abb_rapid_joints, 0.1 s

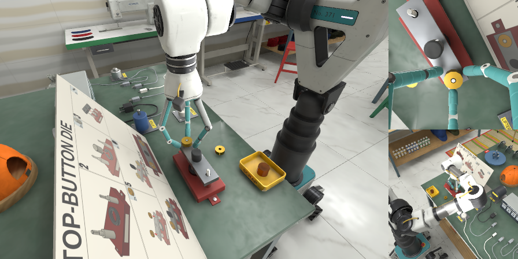R joints 120 28 -109 115 105 -75 146, 539 -28 81, 0 0 -100, 44 -90 0, 36, tips 0 -25 199, 21 12 199, -21 12 199. Torso joints 249. Base. Camera 712 308 444, -38 -65 -65, -85 52 -2
MoveAbsJ [119.6,27.7,-109.0,115.1,104.6,-74.7,146.1], vmax, fine, tool0;
g_MoveTo 36.4;
Set_thumb [0.0,-24.7,199.5];
Set_index [21.4,12.0,199.3];
Set_middle [-21.2,12.3,199.3];
Set_torso [248.9];
Set_base [0.0,0.0,0.0];

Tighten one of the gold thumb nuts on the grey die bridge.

g_MoveTo 36.8;
Set_thumb [0.0,-24.1,199.6];
Set_index [21.0,12.1,199.2];
Set_middle [-21.3,12.5,199.3];
